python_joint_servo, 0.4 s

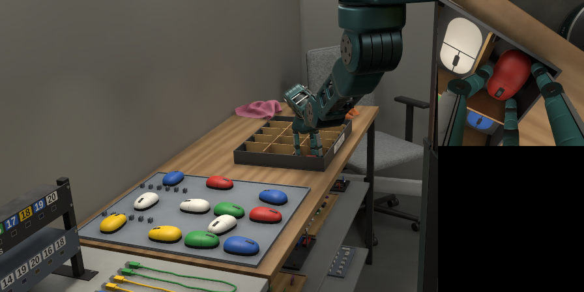R joints 76 47 45 -31 -58 -139, 167 -601 42, -9 -6 -99, 34 94 -9, 66, tips 0 -38 161, 37 21 164, -37 22 164. Torso joints 661. Base. Camera 291 1182 701, 9 -94 -32, -99 -7 -7
arm.servo_j([1.324, 0.824, 0.790, -0.540, -1.015, -2.422])
arm.gripper.move(0.066)
arm.move_thumb(0.000, -0.038, 0.161)
arm.move_index(0.037, 0.021, 0.164)
arm.move_middle(-0.037, 0.022, 0.164)
torso.move(0.661)
base.move(0.000, 0.000, 0.000)

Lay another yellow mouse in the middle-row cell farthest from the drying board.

arm.servo_j([1.324, 0.818, 0.863, -0.520, -1.073, -2.460])
arm.move_thumb(0.000, -0.039, 0.161)
arm.move_index(0.037, 0.020, 0.164)
arm.move_middle(-0.037, 0.021, 0.164)
